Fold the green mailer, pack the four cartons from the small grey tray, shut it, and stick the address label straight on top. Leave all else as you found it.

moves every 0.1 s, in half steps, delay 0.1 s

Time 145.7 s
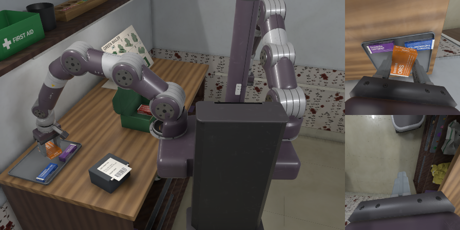C535 R578688548500600500400500504000e583576506 L375706479485598511440499420053e426598463

L626460544499492497500
L626460549501494498500
L625462551502494496500
L620464555502492496500
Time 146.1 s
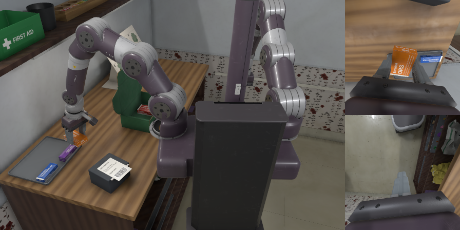C535 R578688548500600500400500504000e583576506 L401698489484598509445499417053e439582470

L618466560501492498500
L616470566501492498500
L615472573501492498500
L614478579501492498500
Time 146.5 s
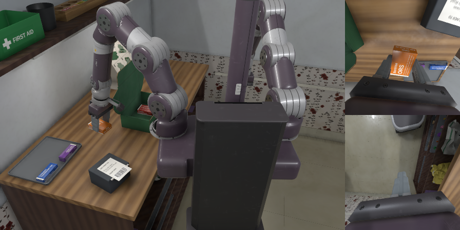C535 R578688548500600500400500504000e583576506 L424692502484598509450499413053e454572478

L612484584501492498500
L604494589502490496500
L596502596502490496500
L585514604501490498500
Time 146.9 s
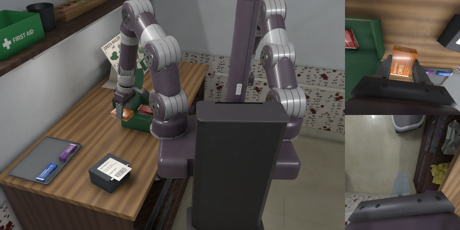C535 R578688548500600500400500504000e583576506 L446689520483598507456499410053e472571486

L572526611501490498500
L552542616503490499500
L531556616503490499500
L511574608503490499500
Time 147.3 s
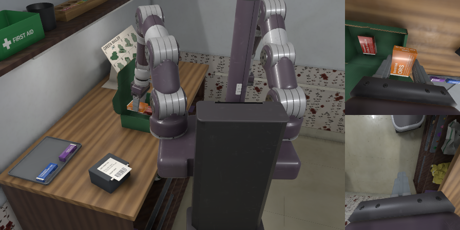C535 R578688548500600500400500504000e583576506 L459696543483598505463498407053e479579500

L495590595503492499500
L491608559
L494616524504498500500
L498584504
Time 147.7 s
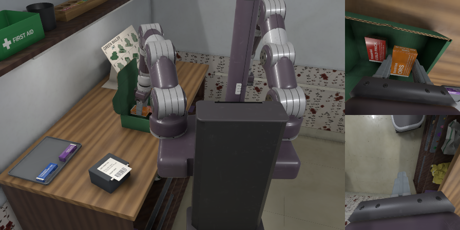C535 R578688548500600500400500504000e583576506 L459716559484599504468498405053e478600516

L501542498
L501512498
hold
hold
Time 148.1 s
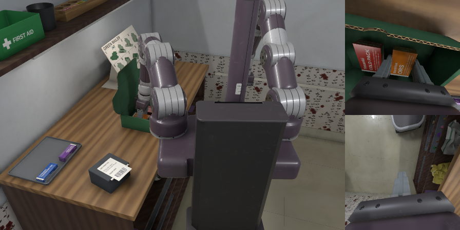C535 R578688548500600500400500504000e583575505 L459725559483598506468500405053e478610519

hold
hold
L501498498500500500516
hold
hold
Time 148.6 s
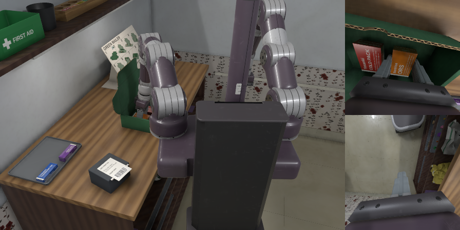C535 R578688548500600500400500504000e583576506 L459725560483598506468500405066e478610519

hold
L501488498
L501444498
L501396494500504500483
L498378470498516499500
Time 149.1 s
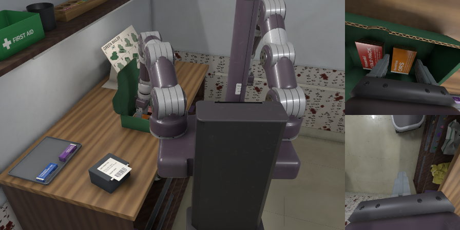C535 R578688548500600500400500504000e583576506 L459721560483598506468500405069e478606518

L487390439496530498500
L462420414495540497500
Re499502502 L437452401492540498500e457438445
L422476395492538498500
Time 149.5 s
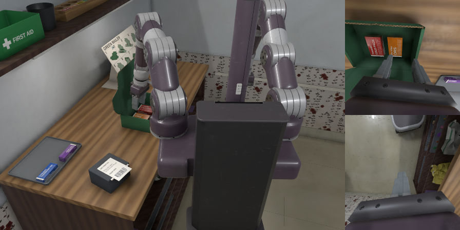C535 R578688547500600500400500504000e583576506 L455699549485599508451500413052e476586506

L416490394494536499500
L412498397494536499500
L410500396494534499500
L409504398494534499500
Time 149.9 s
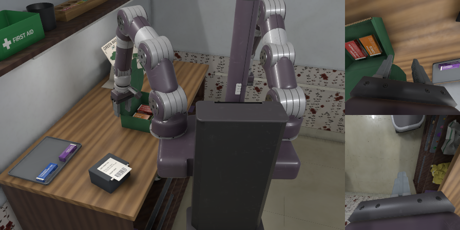C535 R578688548500600500400500504000e583576506 L438696528489599508429498429052e464579495

L409508399494534499500
L409512399494534499500
L406512400496534500500
L405514402496536500500
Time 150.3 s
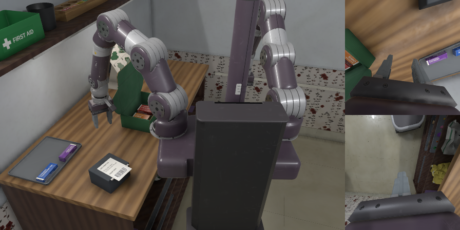C535 R578688548500600500400500504000e583576506 L419698508493599507414497449052e450580484

L404516404494536499500
L403516405494538499500
L400516406494540499500
L399518408493544501500
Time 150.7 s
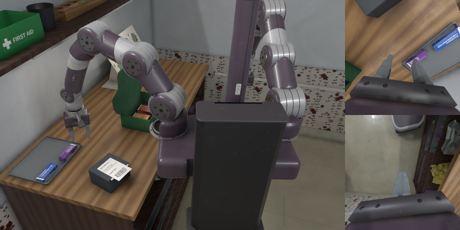C535 R578688548500600500400500504000e583576506 L398701489496600506404498473052e437586472

L398518412493548501500
L396514418492554498500
L404510429492556498500
L438506456496538500500
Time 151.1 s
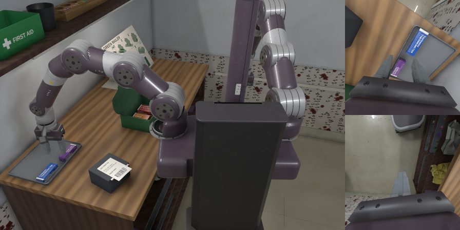C535 R578688548500600500400500504000e583576506 L377705472500600503400500508052e425598462

L476502481
L498498495498504504500
hold
hold
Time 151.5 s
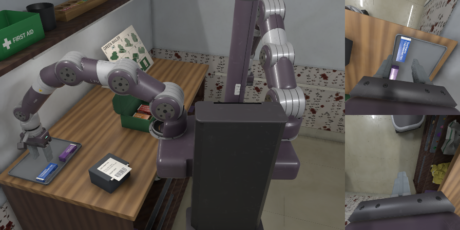C535 R578688548500600500400500504000e583576506 L369706466501600501403500525052e422604459

hold
hold
hold
L499530497500504500500
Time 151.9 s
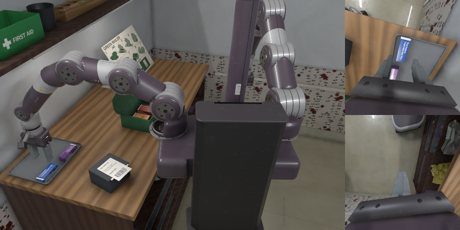C535 R578688548500600500400500504000e583576506 L369706466500600500403500525052e422604459

L498564495500508500500
L498582495
L499578497
L501554498
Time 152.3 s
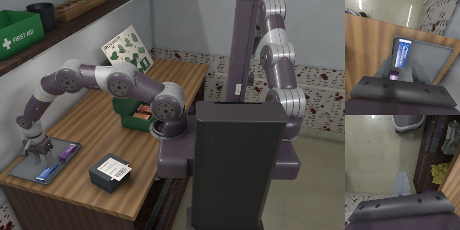C535 R578688548500600500400500504000e583576506 L368717466501600500404501528052e419613459

L504526497
L502506496
hold
hold
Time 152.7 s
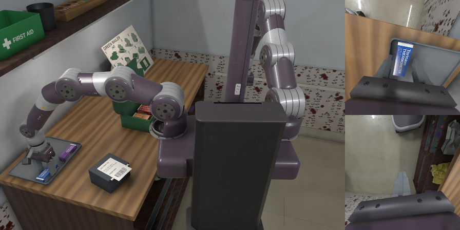C535 R578688548500600500400500504000e583576506 L368725466500600500404500528052e418619459

L503498499500500500460
L503498499500500500460
L503498499500500500460
hold
hold
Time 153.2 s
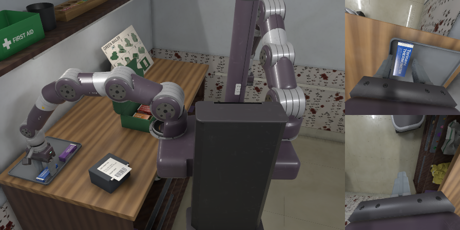C535 R578688548500600500400500504000e583576506 L368725466500600500404500528052e418619459

L501498498502500501461
hold
hold
hold
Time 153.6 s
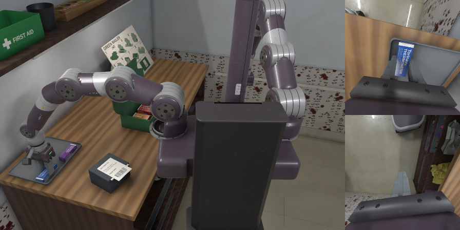C535 R578688548500600500400500504000e583576506 L368725466500600500404500528032e418619459

hold
L501486498
L505470498500500500500
L525436504500494500500
L553412515500486500500
L584416529500476500500
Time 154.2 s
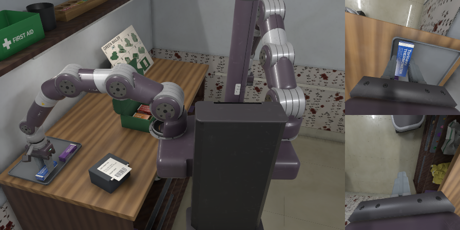C535 R578688548500600500400500504000e583576506 L370719466500600500404499527032e420612459

L612436541499470497500
L621454553500466496500
L619462561502466496500
L618468567501466498500
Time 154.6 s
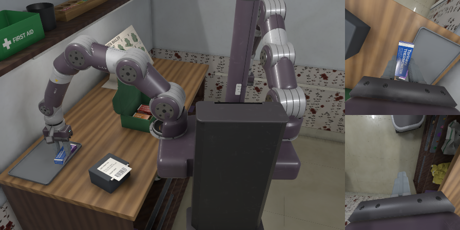C535 R578688548500600500400500504000e583576506 L390705474499600500400499507032e431591465

L616472571501466498500
L615474577501466498500
L613478581502466496500
L611480586502466496500
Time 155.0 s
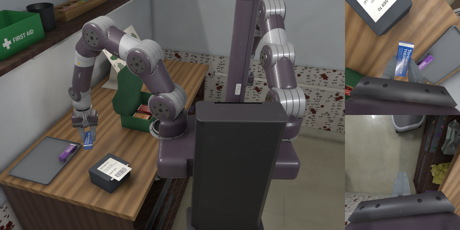C535 R578688548500600500400500504000e583576506 L414699489498600500402498482032e445580474

L605484588502466496500
L602486593501464498500
L599488595503464499500
L596492601504464497500
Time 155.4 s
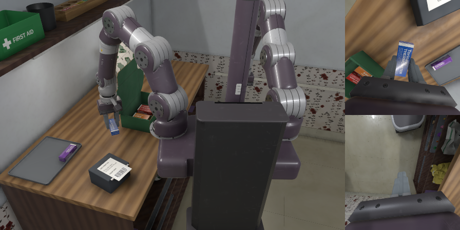C535 R578688548500600500400500504000e583576506 L435696508499600499409498458032e458576486

L591494605502464496500
L587498610501464498500
L580500613503462499500
L572504620504460497500
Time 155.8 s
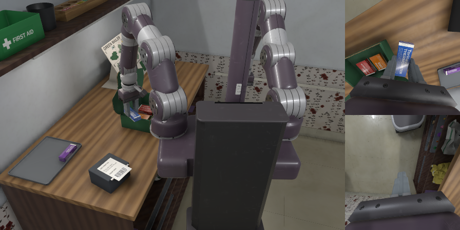C535 R578688548500600500400500504000e583576506 L454695529499600499423498436032e471578498

L560508625504460497500
L544514630503458499500
L527518632503458499500
L501528630503458499500
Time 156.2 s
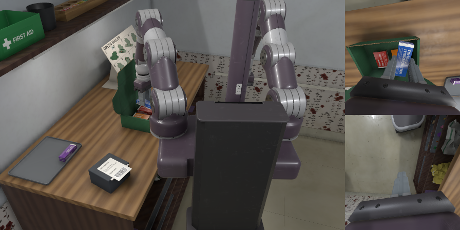C535 R578688548500600500400500504000e583576506 L467697555499600499445499417032e479587511

L480544619504462500500
L480582576504476502500
L489608530504490502500
L498586504
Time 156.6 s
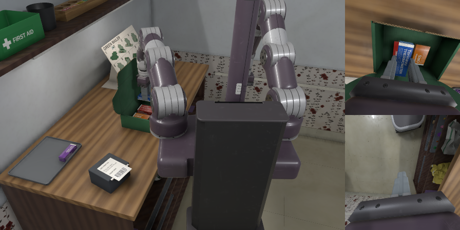C535 R578688548500600500400500504000e583575505 L465707578500600498467498406032e478608524

L501544498
hold
hold
L501498498
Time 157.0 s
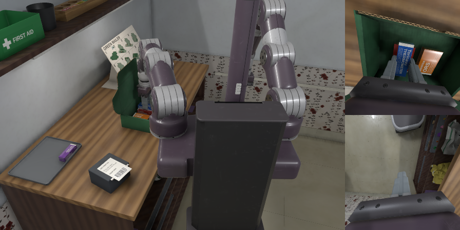C535 R578688548500600500400500504000e583575505 L465719579500600500468500405032e477618526

hold
hold
hold
L501498498500500500515
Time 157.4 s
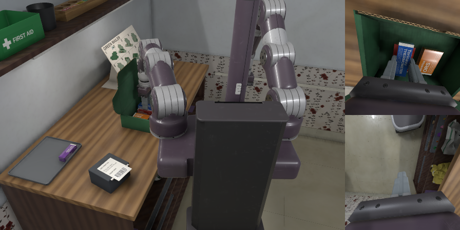C535 R578688548500600500400500504000e583576506 L465719579500600500468500405032e477618526

hold
hold
hold
L502466496
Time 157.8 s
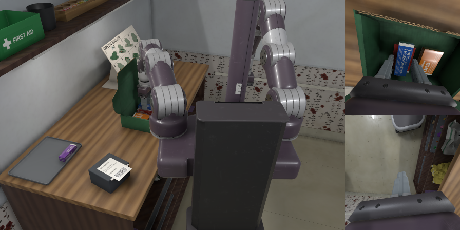C535 R578688548500600500400500504000e583575506 L465720579500600500468500405047e477618526

L503412495
L507392465500510500500
L511418415500528500500
L499450377498540499500
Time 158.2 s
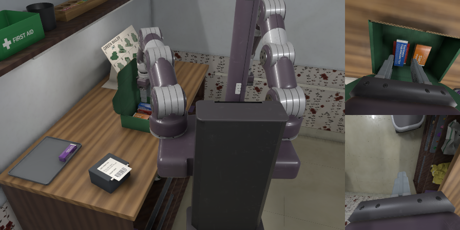C535 R578688548500600500400500504000e583575506 L465704574499600500463500407047e478605522

L476464365498544499500
L450468367498544499500
L433474374498542499500
L423476380497540501500
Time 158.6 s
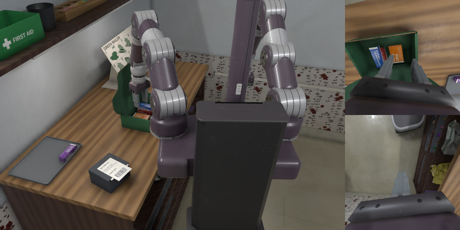C535 R578688548500600500400500504000e583576506 L459697548500600502436501423047e475586508

L417480383497542501500
L410484389497542501500
L405488393497544501500
L398492398497544501500
